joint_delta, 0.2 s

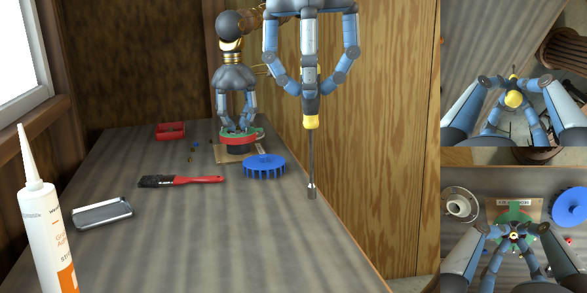R joints 63 67 -100 106 65 -87 7, 624 -315 1039, 0 1 -100, 78 63 1, 28, tips 0 -24 179, 24 0 179, 0 24 178, -23 0 179. L joints 55 100 -98 116 95 -78 127, 617 249 1249, 0 0 -100, -38 -92 0, 26, tips 0 23 177, 22 0 178, 1 -23 178, -21 0 178. Torso joints 565. Base. Camera 863 868 1383, -14 -94 -32, -98 18 -9

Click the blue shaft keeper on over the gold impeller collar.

R498521516509524490503501t500500500i500500499m500501500r500500500 L500501501500501500500485t502484491i482497491m502524486r515501492 B500500500
